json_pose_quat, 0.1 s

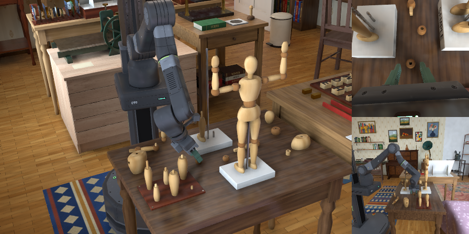R 617 89 779, -13 48 -87, 96 26 0, 46. Base. Camera 1894 -256 1638, -87 19 -46, 24 97 -5
{"arm": {"position": [0.617, 0.089, 0.779], "rotation": [0.205, -0.586, -0.768, -0.155], "gripper": 0.046}, "base": [0.000, 0.000, 0.000]}

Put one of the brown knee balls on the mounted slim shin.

{"arm": {"position": [0.615, 0.098, 0.765]}}
